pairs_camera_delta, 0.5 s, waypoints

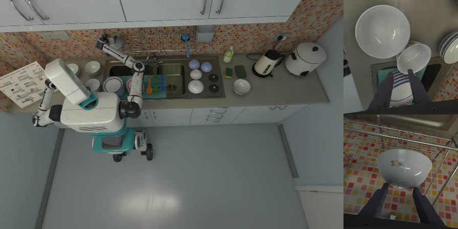R -492 -629 1344, -1 -57 82, -100 5 3, 61. L -755 -225 1416, 43 -1 90, -29 -95 12, 36. Base. Camera 1350, -2 -39 -92

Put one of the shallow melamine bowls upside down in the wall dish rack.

R: position x=-2 y=-1 z=+3 rotation rx=+0.2 ry=-0.3 rz=+0.0 grip=-10 | L: position x=+2 y=+7 z=+20 rotation rx=-0.3 ry=-0.3 rz=+0.2 | base forward=+0 left=+0 turn_left=+0.0
